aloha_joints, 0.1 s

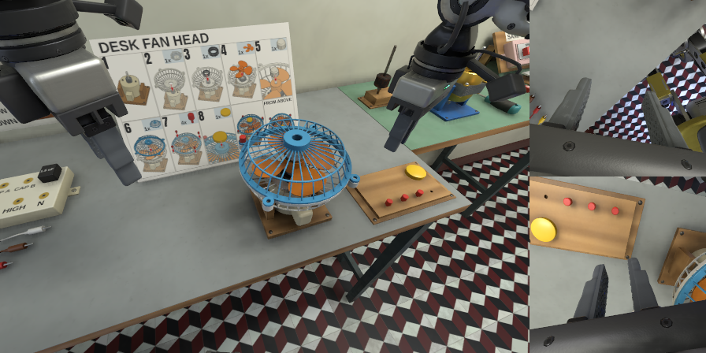R joints 107 48 -99 99 -78 91 6, 456 -219 158, 0 1 -100, -70 72 0, 24. L joints 132 54 -105 126 121 -92 30, 313 190 228, 0 0 -100, -63 -78 0, 58. Torso joints 361. Base. Head 2 47. Camera 119 3 413, 68 3 -73, 4 -100 0
[2.303, 0.945, -1.840, 2.202, 2.105, -1.603, 0.524, 0.53, 1.864, 0.831, -1.728, 1.720, -1.365, 1.595, 0.103, 0.22, 0.361, 0.000, 0.000, 0.000, 0.042, 0.821]

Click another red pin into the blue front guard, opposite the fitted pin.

[2.304, 0.944, -1.840, 2.201, 2.107, -1.604, 0.524, 0.53, 1.855, 0.948, -1.801, 1.742, -1.411, 1.545, 0.070, 0.22, 0.360, 0.000, 0.000, 0.000, 0.039, 0.821]
